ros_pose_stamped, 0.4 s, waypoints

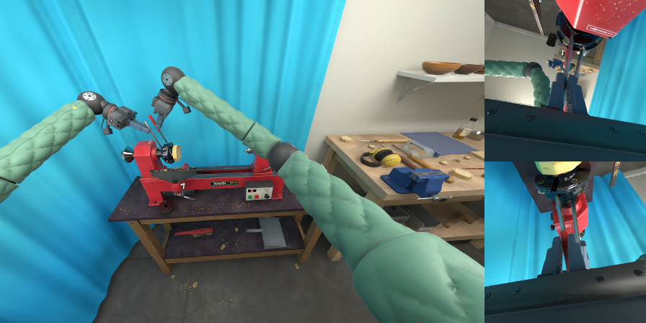R 837 303 422, 0 52 -85, -100 0 0, 10. L 820 348 412, -11 -85 -51, 99 -8 -7, 6. Base. Head -5 36. Camera 153 0 717, 80 -7 -60, -9 -100 1
right_pose: {position: {x: 0.8367, y: 0.3034, z: 0.4220}, orientation: {x: -0.680, y: 0.682, z: 0.192, w: 0.190}}
right_gripper: {position: 0.0101}
left_pose: {position: {x: 0.8200, y: 0.3485, z: 0.4118}, orientation: {x: 0.628, y: 0.603, z: -0.383, w: 0.310}}
left_gripper: {position: 0.0062}
base: {forward: 0.0000, left: 0.0000, turn_left: 0.000}
head: {pan: -0.086, tilt: 0.630}

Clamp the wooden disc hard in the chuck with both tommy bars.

right_pose: {position: {x: 0.8335, y: 0.3046, z: 0.4162}, orientation: {x: -0.680, y: 0.681, z: 0.193, w: 0.190}}
right_gripper: {position: 0.0000}
left_pose: {position: {x: 0.8237, y: 0.3491, z: 0.4068}, orientation: {x: 0.628, y: 0.603, z: -0.383, w: 0.310}}
left_gripper: {position: 0.0000}
